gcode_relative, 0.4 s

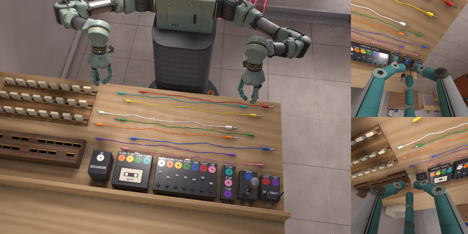R 505 -329 310, 32 -8 -94, 72 67 18, 21, tips 0 -18 146, 16 9 147, -16 9 147. L 505 322 313, 32 10 -94, -72 67 -17, 21, tips 0 19 147, 16 -9 147, -16 -9 147. Base. Camera 1320 93 1511, -49 -5 -87, -13 99 1

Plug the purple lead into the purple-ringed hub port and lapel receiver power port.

T1 G91 G1 X-0.5 Y3.2 Z1.2 A-0.1 B-0.1 C0.0 S21.0
T2 G91 G1 X-0.4 Y3.1 Z-0.8 A-0.1 B-0.2 C0.0 S21.3
M100 (base) -0.8 1.6 0.0
